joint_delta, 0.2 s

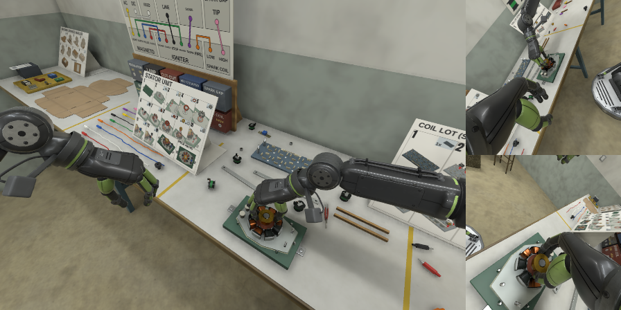R joints 81 40 -96 104 93 -44 -22, 436 -49 871, 0 0 -100, 17 99 0, 36, tips 15 18 124, 24 69 125, 7 70 126, -10 40 61, -21 40 55. L joints 84 81 -75 123 111 -66 -30, 359 251 1005, -1 1 -100, -36 93 1, 33, tips 15 -23 124, 24 -70 125, 6 -71 125, -10 -40 66, -22 -39 59. Torso joints 404. Base. Head 6 41. Camera 105 10 1381, 75 7 -66, 10 -100 0

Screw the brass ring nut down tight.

R487521505571285507823486t502515497i499492498m499489496r500500498l500500499 L500499500501499500501499t500500500m500499500r500500499l500500499 B500500500 E501500
